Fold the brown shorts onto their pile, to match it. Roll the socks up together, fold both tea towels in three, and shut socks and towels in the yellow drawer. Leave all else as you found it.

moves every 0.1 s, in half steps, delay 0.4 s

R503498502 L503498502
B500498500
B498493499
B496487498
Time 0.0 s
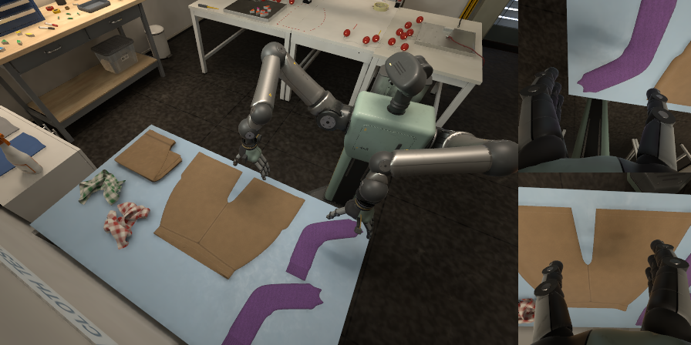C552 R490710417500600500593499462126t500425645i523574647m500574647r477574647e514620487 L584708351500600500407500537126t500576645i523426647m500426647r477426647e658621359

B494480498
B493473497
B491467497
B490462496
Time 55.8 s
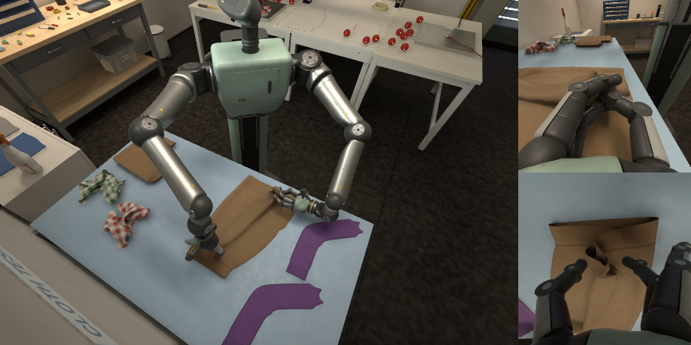C552 R453739337500600500413499548053t500464645i523598633m500534647r477602630e413631390 L522735400413514548549512586000t500500640i523514639m500487650r477512640e594665429

hold
Ri500504496
hold
Rt500504500i500505495m500496500
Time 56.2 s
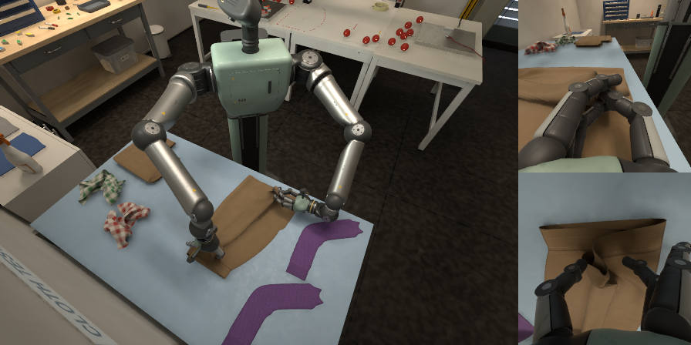C552 R453742337500600500413500548053t500464645i523598634m500534647r477602630e414633390 L522735400413514548549512586000t500500640i523514639m500487650r477512640e594665429

Rt500505500m500495500
Rt500505500m500495500
Rt500505500m500495500
Rt500505500m500495500
Rt500505500m500495500
Rt500505500m500495500
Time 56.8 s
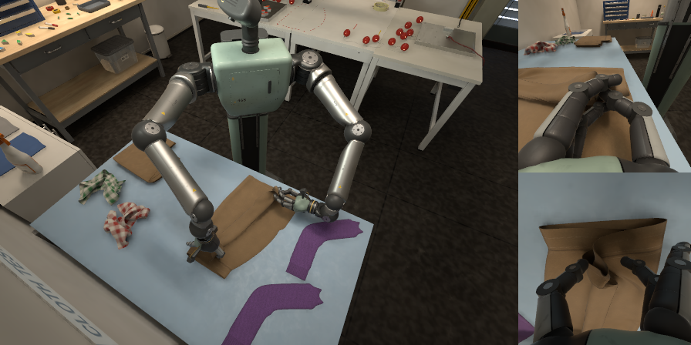C552 R453742337500600500413500548044t500468645i523598633m500530647r477602630e414633390 L522735400413514548549512586000t500500640i523514639m500487650r477512640e594665429

Rt500505500m500495500
Rt500505500m500495500
Rt500505500m500495500
Rt500505500m500495500
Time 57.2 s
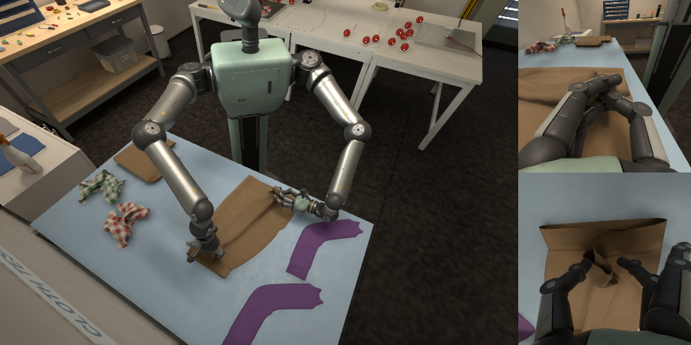C552 R453742337500600500413500548035t500472645i523598633m500525647r477602630e414633390 L522735400413514548549512586000t500500640i523514639m500487650r477512640e594665429

Rt500505500m500495500
Rt500505500m500495500
Rt500505500m500495500
Rt500505500m500494500
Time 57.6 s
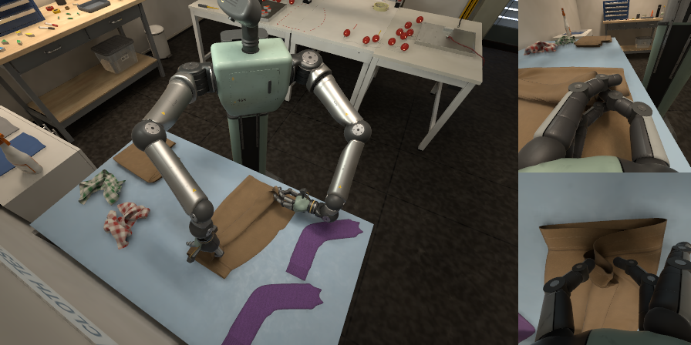C552 R453742337500600500413500548024t500478645i523598633m500519647r477602630e414633390 L522735400413514548549512586000t500500640i523514639m500487650r477512640e594665429

Rt500505500m500494500
Rt500505500m500494500
Rt500505500m500494500
Rt500505500m500494500
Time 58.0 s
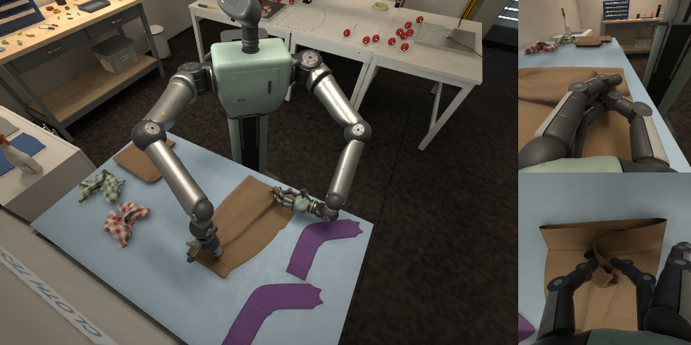C552 R453742337500600500413500548012t500483645i523598633m500514647r477602630e414633390 L522735400413514548549512586000t500500640i523514639m500487650r477512640e594665429

Rt500505500m500494500
Rt500505500m500494500
Rt500506499m500493499
Rt500507499
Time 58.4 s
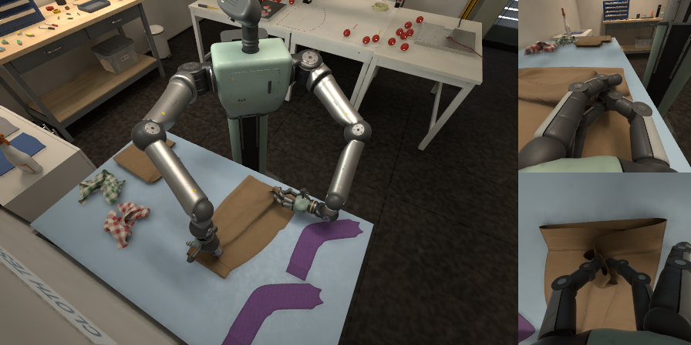C552 R453742337500600500413500548001t500488645i523598633m500507647r477602630e414633390 L522735400413514548549512586000t500500640i523514639m500487650r477512640e594665429

Rt500507497i500504496m500490495r500499500
Rt500511495i500501499m500483492r500497502
Rt500515493i500498502m500478488r500494505
Ri500496503r500494505
Ri500495504r500495504
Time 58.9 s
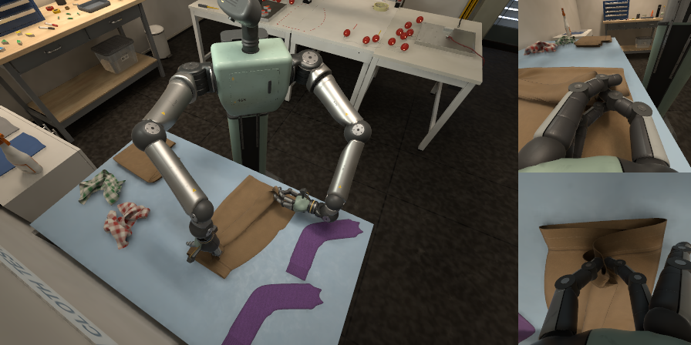C552 R453742337500600500413500548000t500489647i523598633m500506649r477602630e414633390 L522735400413514548549512586000t500500640i523514639m500487650r477512640e594665429

Ri500495503r500496503
Ri500495503
Ri500496503r500497502
Ri500494504
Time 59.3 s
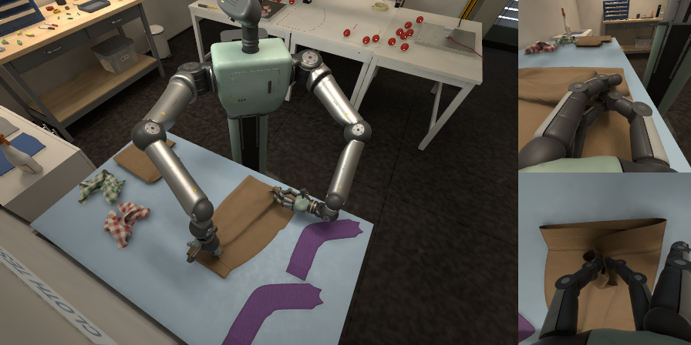C552 R453742337500600500413500548000t500491646i523594637m500506648r477593637e414633390 L522735400413514548549512586000t500500640i523514639m500487650r477512640e594665429

Ri500495503
Ri500499500
Ri500500499r500499500
Ri500498501
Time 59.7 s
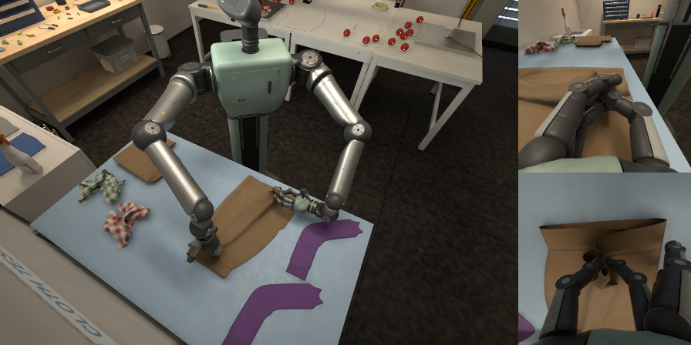C552 R453742337499600500413500548000t500491646i523588640m500507649r477589640e414633390 L522735400413514548549512586000t500500640i523514639m500487650r477512640e594665429

Ri500495502r500498501
Ri500494503r500495503
hold
Ri500496502
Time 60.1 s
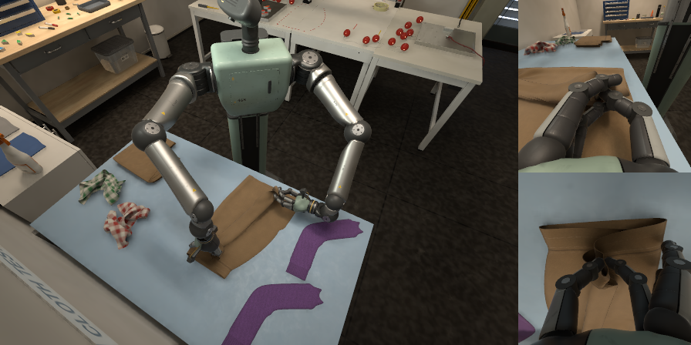C552 R453742337500600500413500548000t500491646i523584642m500507649r477587641e414633390 L522735400413514548549512586000t500500640i523514639m500487650r477512640e594665429

hold
hold
hold
hold
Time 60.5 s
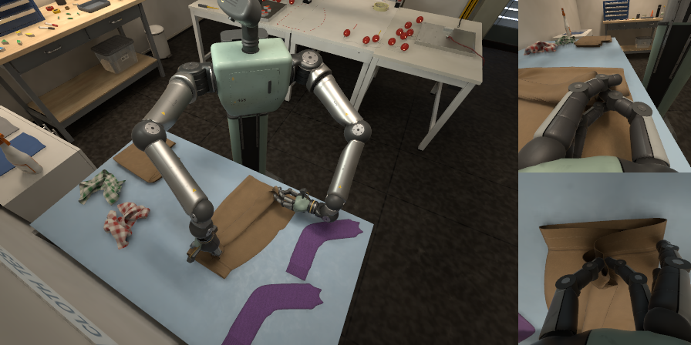C552 R453742337500600500413500548000t500491646i523578645m500507649r477583644e414633390 L522735400413514548549512586000t500500640i523514639m500487650r477512640e594665429

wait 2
R502496497498498503500
R504494489497498505500
R508494484495500509500
R511494481494500510500
R512494479492498509500
R512496479492498509500
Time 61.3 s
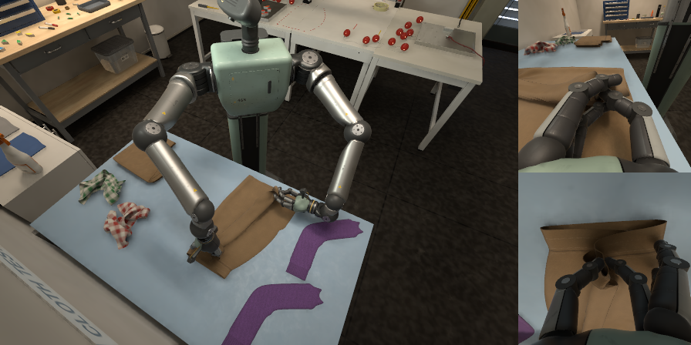C552 R453741335497600499412498548000t500491646i523578645m500507649r477583644e416633390 L522735400413514548549512586000t500500640i523514639m500487650r477512640e594665429

R511498481493500512500e542518493
R511498481493500512500e544524494
R512500484493500512500e547518496
R513498482493498512500
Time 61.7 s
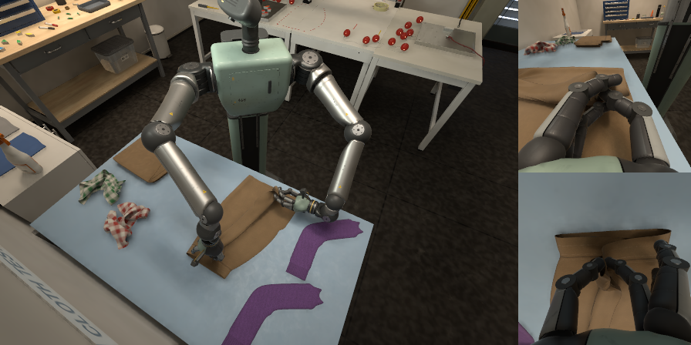C552 R455741330491599494412495547000t500491646i523578645m500507649r477583644e423633388 L522735400413514548549512586000t500500640i523514639m500487650r477512640e594665429

R513502482493498512500
R515504483491498511500
R514508485492498514500
R514510485492498514500
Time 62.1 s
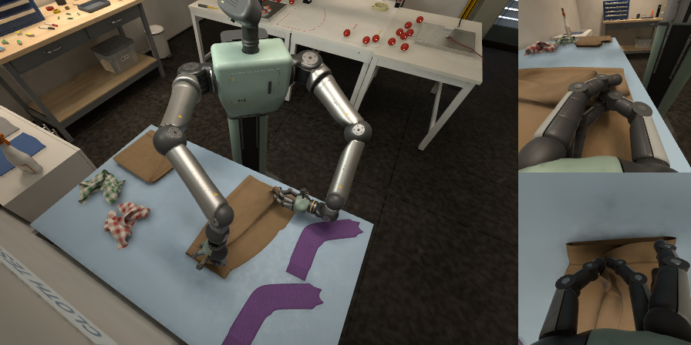C552 R458741325481597488412488547000t500491646i523577645m500507649r477582644e432636388 L522735400413514548549512586000t500500640i523514639m500487650r477512640e595665429

R514512485493498512500
R513512487493498512500
R511510490494498510500
R509506493494500506500
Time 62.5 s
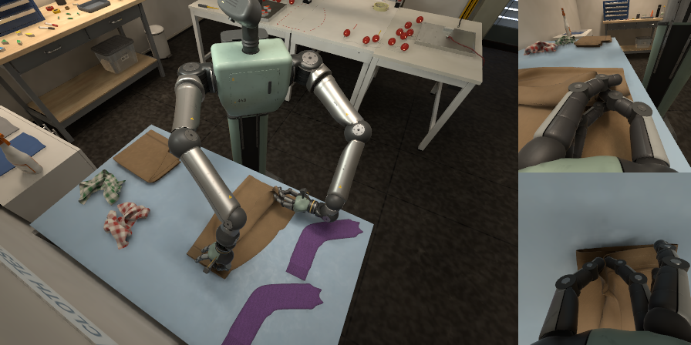C552 R461743322473595483413483547000t500491646i523577645m500507649r477582644e443640388 L523735400413514548549512586000t500500640i523514639m500487650r477512640e595665429

R504502498496500502500
hold
hold
hold
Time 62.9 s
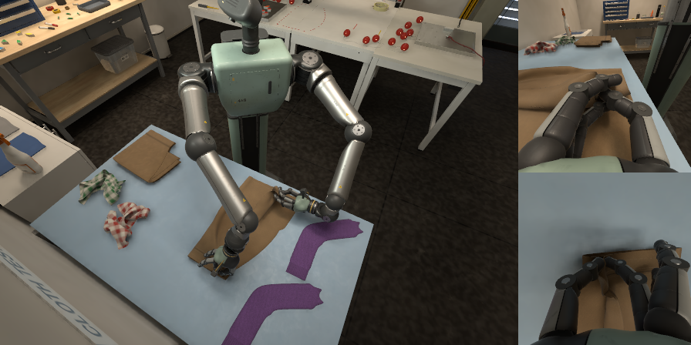C552 R464746319467592479414479547000t500491646i523577645m500507649r477582644e453646390 L523735400413514548549512586000t500500640i523514639m500487650r477512640e595665429

hold
hold
R497498505
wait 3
Rt500510495i500503499m500481490r500502499
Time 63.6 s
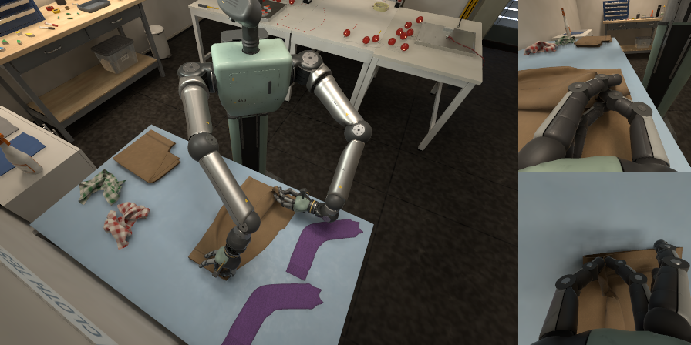C552 R464746318466592479414479547000t500491646i523577645m500507649r477582644e453646390 L523735400413514548549512586000t500500640i523514639m500487650r477512640e595665429

Rt500498498i500512493m500497496r500509494
Rt500484499i500516491m500515498r500515490
Rt500480499i500521486m500521498
Rt500480500m500522499r500511491
Rt500489500i500509492m500512500r500508493
hold
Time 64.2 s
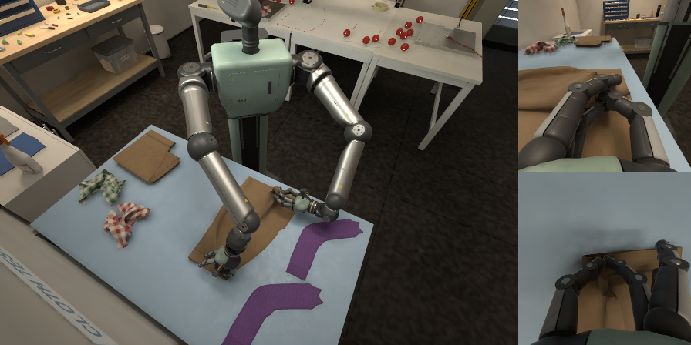C552 R464746318466592479414479547000t500490645i523584642m500507648r477587641e453646390 L523735400413514548549512586000t500500640i523514639m500487650r477512640e595665429

Ri500502498r500503497
Ri500504496
Ri500504496
hold
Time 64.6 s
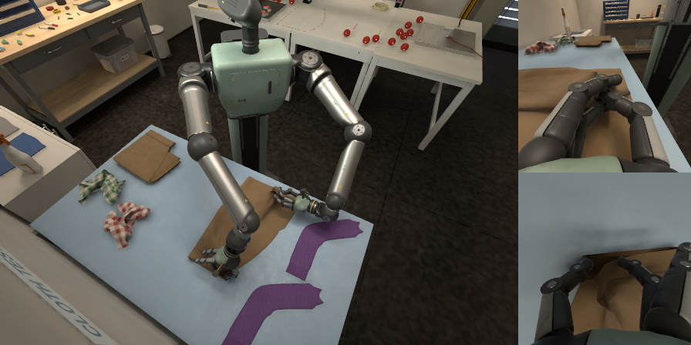C552 R464746318466592479414479547039t500471645i523600632m500528646r477602630e453646390 L523735400413514548549512586000t500500640i523514639m500487650r477512640e595665429

R497496505i500504496
Ri500504496
hold
hold
hold
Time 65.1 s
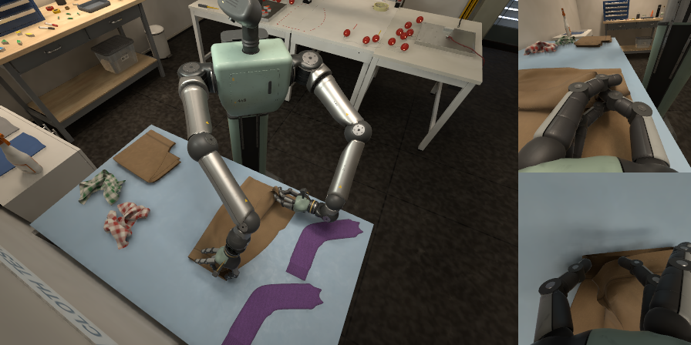C552 R464746318466592479414479547040t500470645i523599632m500528646r477602629e452646390 L523735400413514548549512586000t500500640i523514639m500487650r477512640e595665429

R499484506501500498500t500496500m500504500
R499468509501502494500t500493500m500507500
R502454513501502491500t500490500m500510500
R503450518499502490500t500488500m500512500
R505456522500502488500t500487500m500512500
R507470527502500485500t500487500m500512500
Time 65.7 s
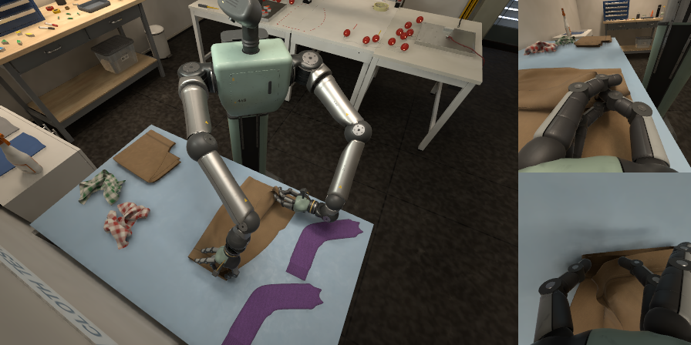C552 R464742319468593479414481547045t500468645i523599632m500531646r477602629e450642389 L523735400413514548549512586000t500500640i523514639m500487650r477512640e595665429

R507478535503500483500t500487500m500512500
R506480544503500483500t500487500m500512500
R509482552503500483500t500487500m500512500
R511484556504500481500t500487500m500512500
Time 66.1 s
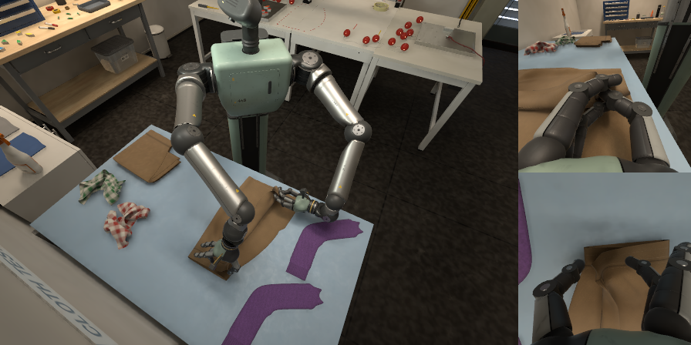C552 R465734322475595479413487548068t500457645i523599632m500543647r477602629e438633388 L523735400413514548549512586000t500500640i523514639m500487650r477512640e595665429

R513488559504500481500t500488500m500512500
R514490562503500483500t500487500m500511500
R514490562503500483500t500489500m500511500
R516492559504500481500t500494501
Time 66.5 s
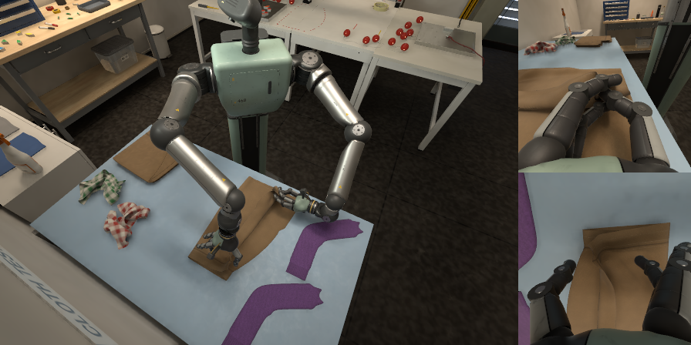C552 R468730332487597481412497547097t500442645i523599632m500557647r477602629e424628389 L523735400413514548549512586000t500500640i523514639m500487650r477512640e595665429

R520496556504500481500t500495500
R522498553503500483500
R524500549503500488500t500498499
R524500549503498488500
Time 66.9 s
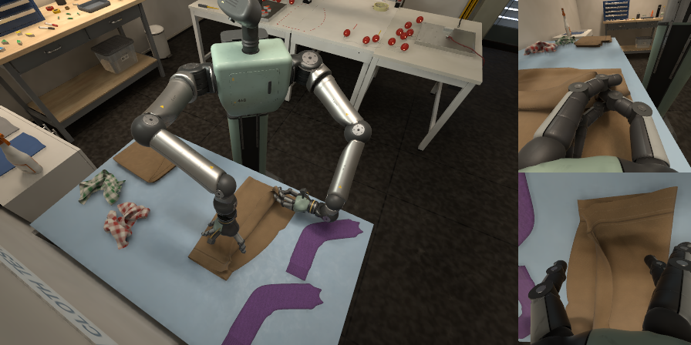C552 R472728346502599483413509548126t500427645i523599632m500573647r477602629e411627391 L523735400413514548549512586000t500500640i523514639m500487650r477512640e595665429

R526502550503498488500
R526504550502498489500
R526506550503498490500
R523508547503498490500e495508501
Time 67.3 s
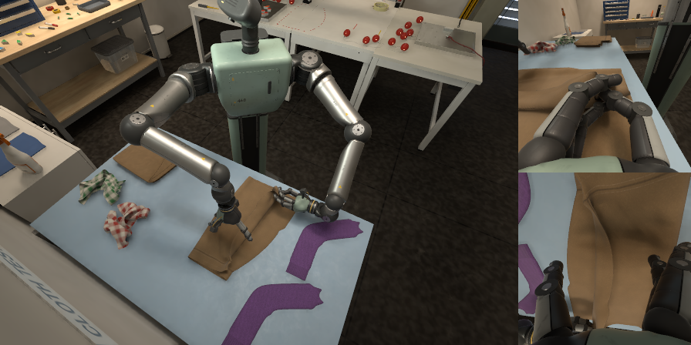C552 R476728356511598485414517548126t500425645i523599632m500574647r477602629e404629393 L522735400413514548549512586000t500500640i523514639m500487650r477512640e595665429

R519508537501500491500
R512504526501500494500
R507500516
R503500507501498498500
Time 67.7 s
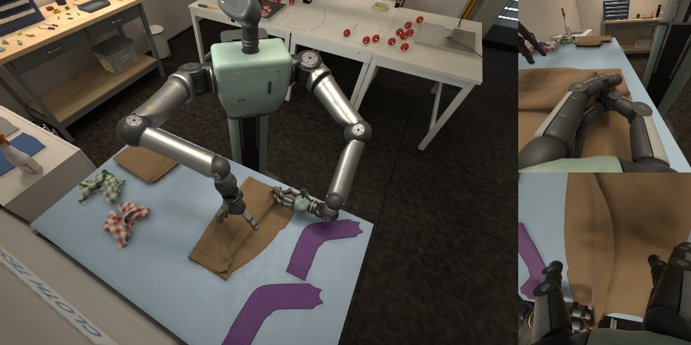C552 R483730367520597487415523547126t500425645i523599632m500574647r477602629e402631394 L522735400413514548549512586000t500500640i523514639m500487650r477512640e595665429

hold
hold
R499498502
hold
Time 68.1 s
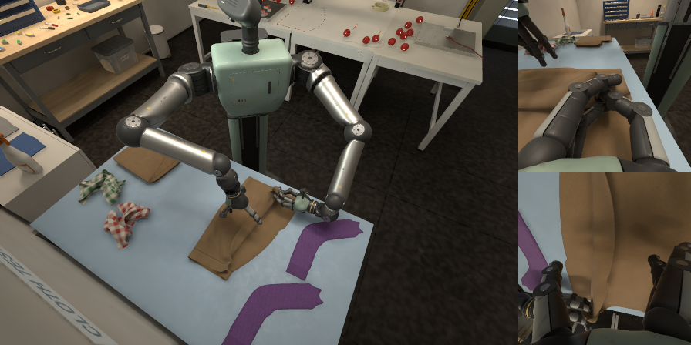C552 R485730371523597488415526547126t500425645i523599632m500574647r477602629e401632394 L522735400413514548549512586000t500500640i523514639m500487650r477512640e595665429

hold
R500498500
hold
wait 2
Ri500503498r500499501
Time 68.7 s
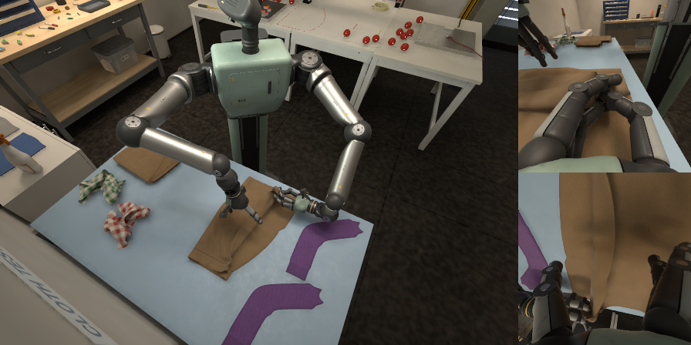C552 R484731371523597488415526546126t500425645i523599632m500574647r477602629e401632394 L522735400413514548549512586000t500500640i523514639m500487650r477512640e595665429

Ri500496503r500492507
Ri500486509r500482513
Ri500477514r500476515
Ri500479512r500478512
Ri500486507
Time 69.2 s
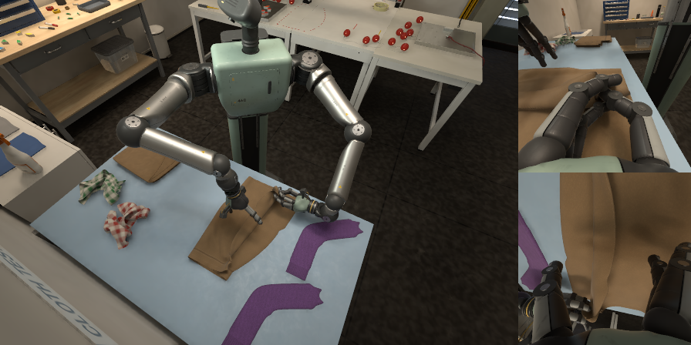C552 R485731371523597488415526546126t500425645i523598633m500574647r477599632e401632394 L522735400413514548549512586000t500500640i523514639m500487650r477512640e595665429

Rr500494503
hold
hold
R503506502
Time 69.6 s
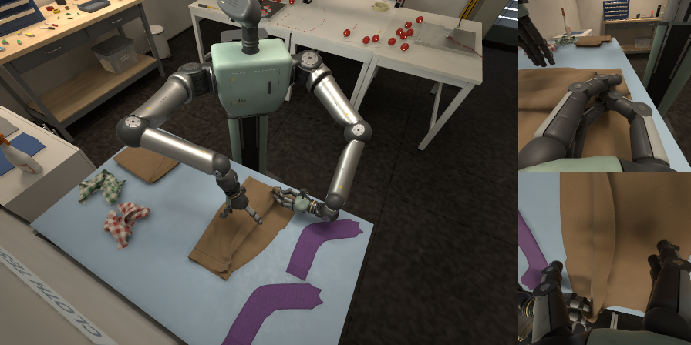C552 R485731371523597488415526546126t500425645i523577646m500574647r477576646e401632394 L522735400413514548549512586000t500500640i523514639m500487650r477512640e595665429

R507514504
R511522504
R514524504
R515524502
R516520500
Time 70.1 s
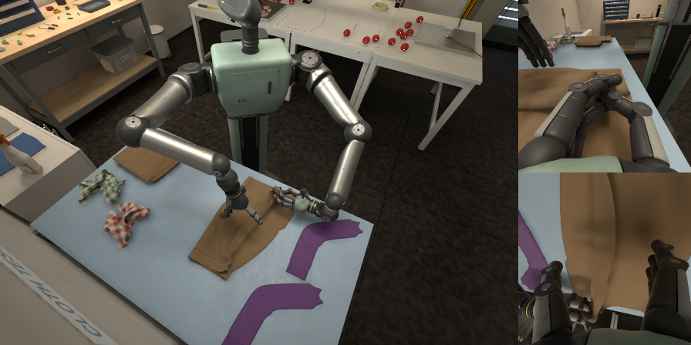C552 R485732371523597488415526546126t500424645i523574647m500574647r477574647e402633394 L522735400413514548549512586000t500500640i523514639m500487650r477512640e595665429

R517518499498502499500
R518516497
R519512492
R520510491
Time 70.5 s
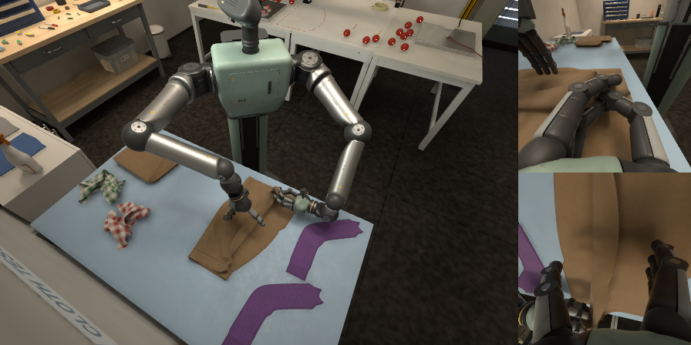C552 R489738371523597488415526546126t500424645i523574647m500574647r477574647e406637392 L522735400413514548549512586000t500500640i523514639m500487650r477512640e595665429

R522510490
R523508488
R526502488
R526498488
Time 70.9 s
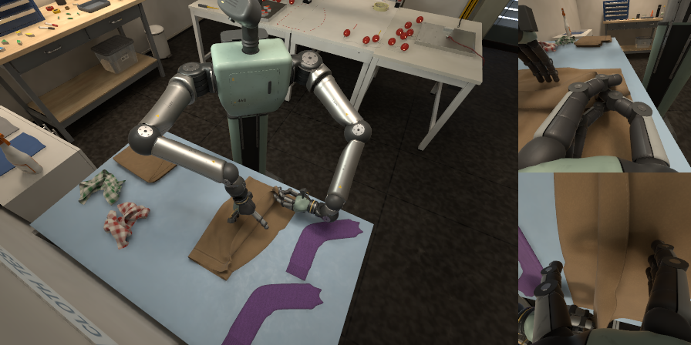C552 R492741369523597488416526547126t500424645i523574647m500574647r477574647e410639391 L522735400413514548549512586000t500500640i523514639m500487650r477512640e595665429

R523498488
R523498488
R523498488
R523498488
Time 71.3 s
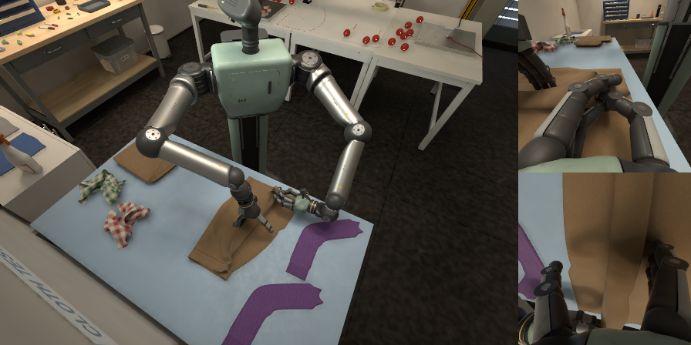C552 R498742366523597488416526547126t500424645i523574647m500574647r477574647e416640389 L523735400413514548549512586000t500500640i523514639m500487650r477512640e595665429

R523498488
R523498488
R525498489
R523498488
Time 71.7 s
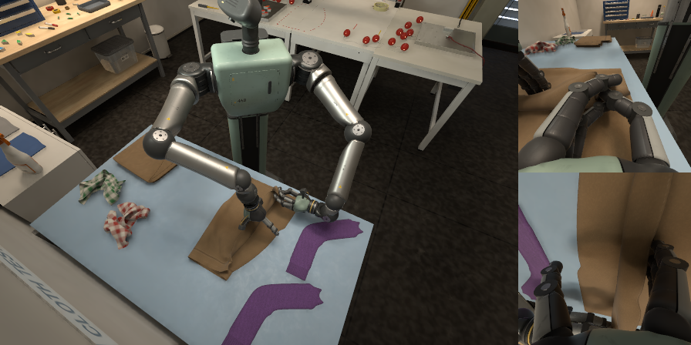C552 R503742363523597488416526547126t500424645i523574647m500574647r477574647e422641388 L523735400413514548549512586000t500500640i523514639m500487650r477512640e595665429

R524498487
R524498487
R526498488
R523498488
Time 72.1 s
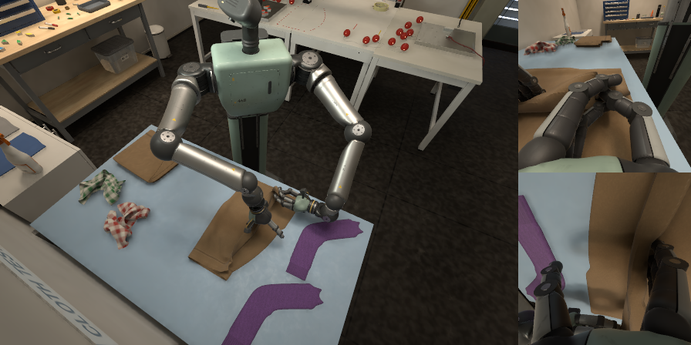C552 R509742360523597488416526547126t500424645i523574647m500574647r477574647e427641388 L523735400413514548549512586000t500500640i523514639m500487650r477512640e595665429

R523498488
R523498488
R523498488
R524498487
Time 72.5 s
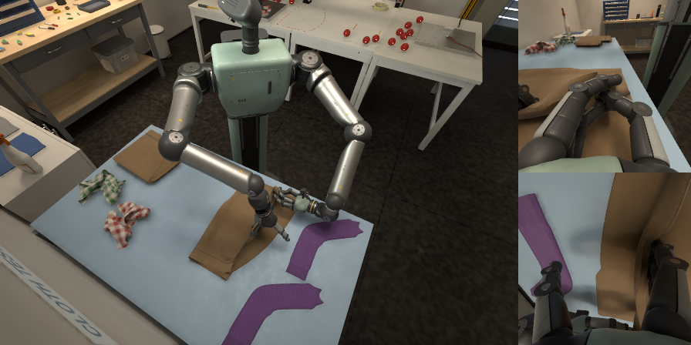C552 R514742357523597488416526547126t500424645i523574647m500574647r477574647e434642388 L523735400413514548549512586000t500500640i523514639m500487650r477512640e595665429

R524498487
R523498488
R523498488r500499500
R523498488497500501500
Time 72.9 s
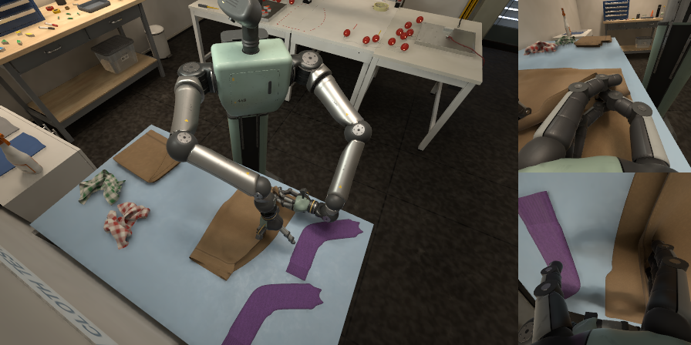C552 R520742354523597488416526547126t500424645i523574647m500574647r477575647e440643388 L523735400413514548549512586000t500500640i523514639m500487650r477512640e595665429

R525498489
R523498488
R523496488
R523496488
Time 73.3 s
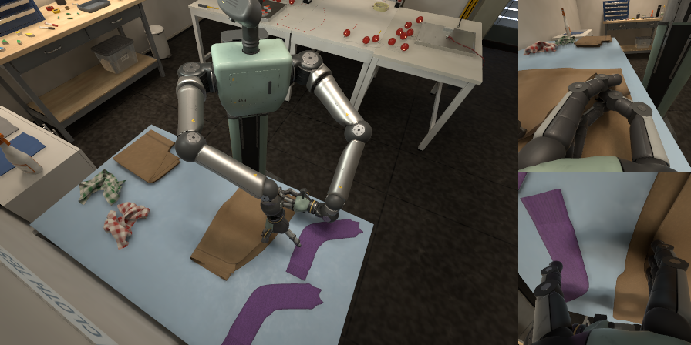C552 R526742351523597487416526547126t500424645i523574647m500574647r477574647e447643389 L523735400413514548549512586000t500500640i523514639m500487650r477512640e595665429

R517498491
R510498495
hold
hold
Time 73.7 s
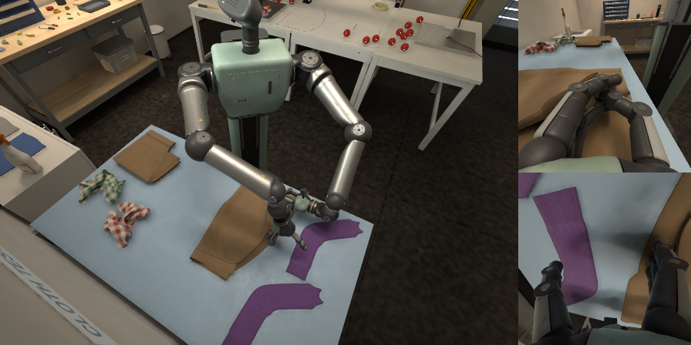C552 R531742348522597487415526547126t500425645i523574647m500574647r477573647e454644390 L523735400413514548549512586000t500500640i523514639m500487650r477512640e595665429

hold
R499498502
R499498502
hold
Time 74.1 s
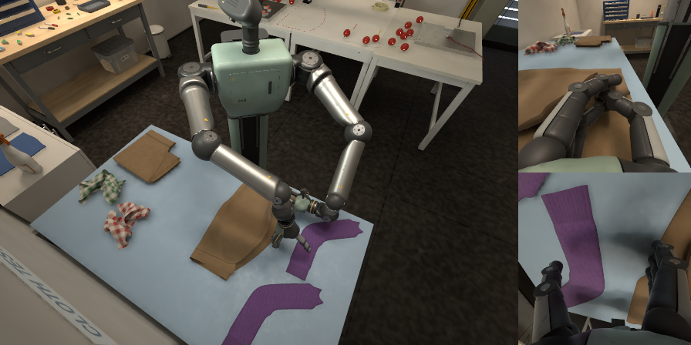C552 R533742347522597487416526547126t500425645i523574647m500574647r477573647e456644391 L523735400413514548549512586000t500500640i523514639m500487650r477512640e595665429

R496494502 Lt500489493i500496502m500524490r500497501
R493484503 L499502502t500507501i500478506m500505495r500482505
R489474503 L499504502t500530505i500458508m500482497r500460507
R484466504501498498500 L502506501t500537506i500455506m500475497r500456506
R481464505 L503506499t500537504i500464502m500473498r500463502
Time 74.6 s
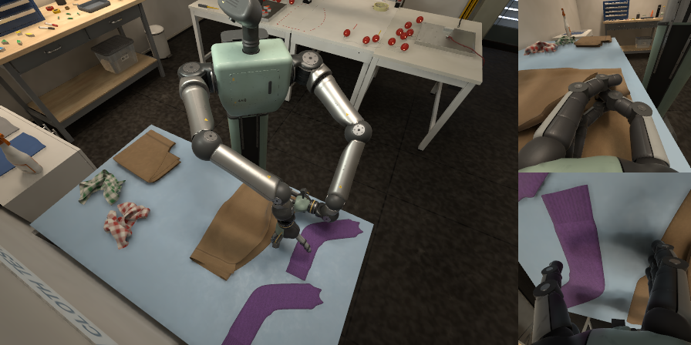C552 R533742347522597487416526547126t500425645i523574647m500574647r477573647e456644391 L523735400413514548549512586000t500500640i523514640m500487650r477511640e595665429

R478466505 L501504498i500471498m500477497r500476499
R479470508e481474496 L500502500i500477497m500484497r500489499
R476474509e479476497 L502502501i500483497
R472476511e473484495 L503502502i500495499
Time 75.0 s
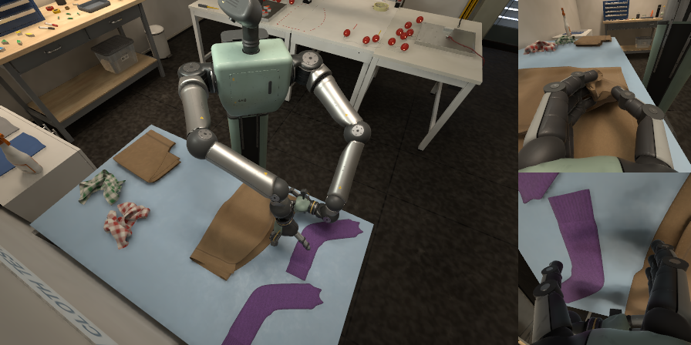C552 R530735347523596487415526546126t500425645i523574647m500574647r477573647e451640390 L524737400413514548549512586047t500530645i523470648m500466647r477470647e594666428

R470478510e470490496 L502502501t500501500i500506501m500503501e495504497
R468478511 L501500498i500510502m500507502e495506497
R466480514 L503500499m500508502
R464478513 L503498499
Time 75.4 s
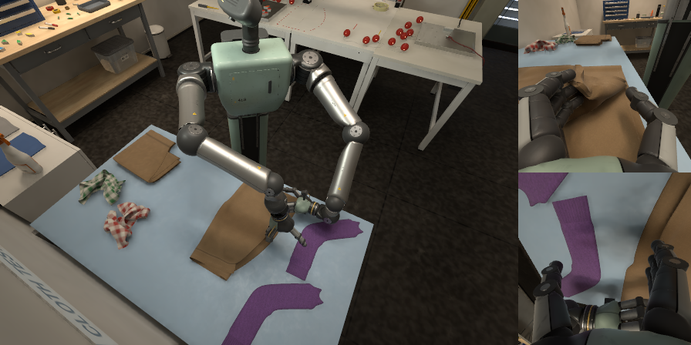C552 R526730349523596487415526546126t500425645i523574647m500574647r477573647e445635389 L524738400413514548549512586074t500542645i523449645m500450645r477459646e592665428

R461484514 L502500501
R459488517 Li500501500
R456490518 L502498501
R460490516 L502498501
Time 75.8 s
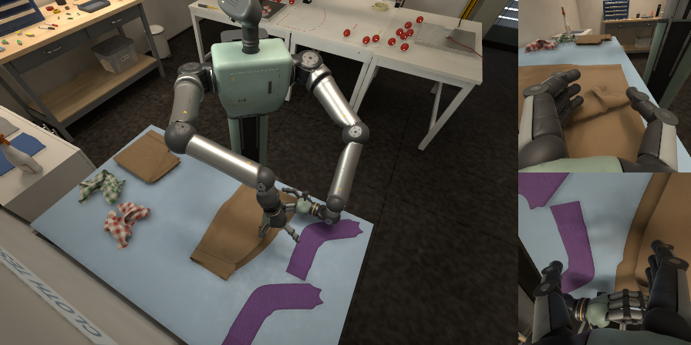C552 R518725351523596487415527546126t500425645i523574647m500574647r477573647e436632388 L525738399413514548549512586067t500543645i523458646m500458646r477459646e592666428

R469494512 L502498501
R480498509
R491498507
R498498503
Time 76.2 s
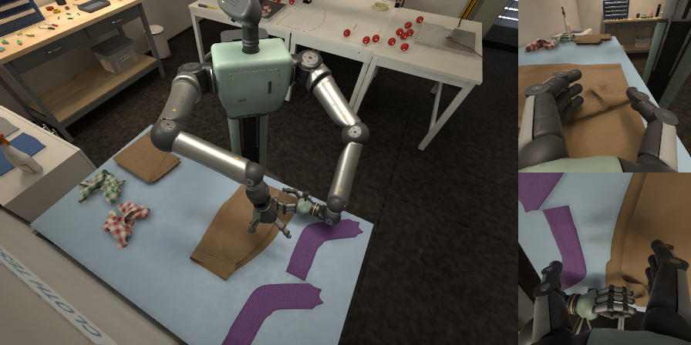C552 R510723354523596487415527546126t500425645i523574647m500574647r477573647e427630388 L526738399413514548549512586067t500543645i523459646m500459647r477459646e592666427

hold
hold
R490498505502500501500 L504498500
R479496511502500504500 L512498496
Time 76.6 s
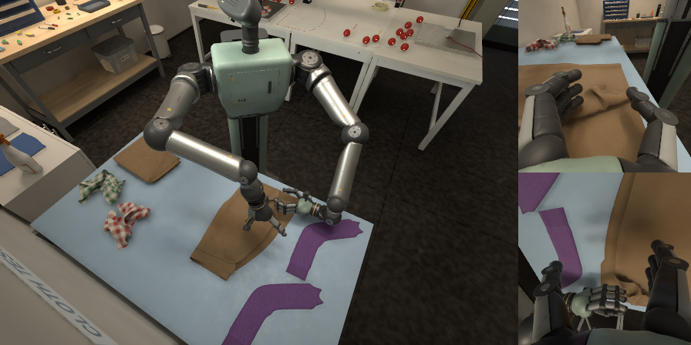C552 R507723355523596487415527546126t500425645i523574647m500574647r477573647e424630389 L526738399413514548549512586067t500543645i523459646m500459647r477459646e592666427

R471492513502500504500 L519496492
R466492514502500504500 L521494492
R462492517503500507500 L521494492
R460492516503502507500 L521494492
R464492518501500505500 L521494492
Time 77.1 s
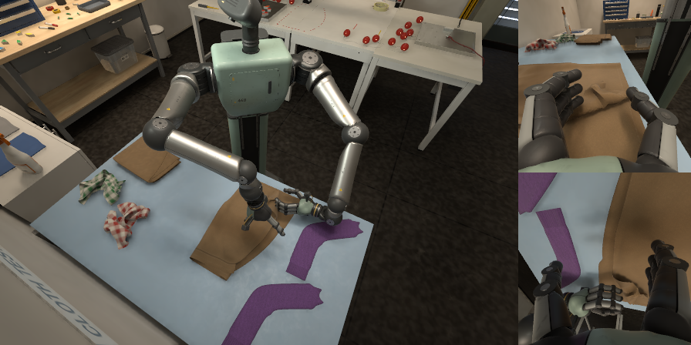C552 R504723356521597489415524546126t500425645i523574647m500574647r477573647e422629389 L528738397413514548549512586067t500543645i523459646m500459647r477459646e591665427

R462494517503500507500 L520492494
R462494517504500505500 L518490494498500496500
R462492517502500504500 L515490495495500492500
R461492518501500505500 L513488494493500491500
